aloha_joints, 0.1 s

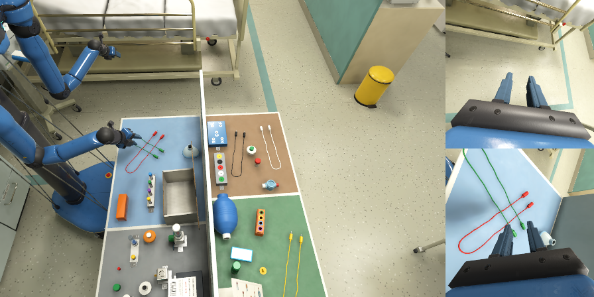R joints -14 -6 112 22 -77 63, 470 -37 143, 37 47 -80, 63 51 59, 32. L joints 61 -9 119 -8 -69 -154, 265 611 170, 20 63 -75, 98 -12 17, 32. Torso joints 816. Base. Camera 834 -891 1338, 6 55 -83, 100 -4 4
[1.068, -0.160, 2.075, -0.137, -1.203, -2.693, 0.34, -0.237, -0.100, 1.963, 0.387, -1.346, 1.101, 0.34, 0.816, 0.000, 0.000, 0.000]

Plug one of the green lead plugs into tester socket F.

[1.068, -0.160, 2.075, -0.137, -1.203, -2.693, 0.34, -0.256, -0.078, 1.883, 0.441, -1.281, 1.332, 0.34, 0.816, 0.000, 0.000, 0.000]
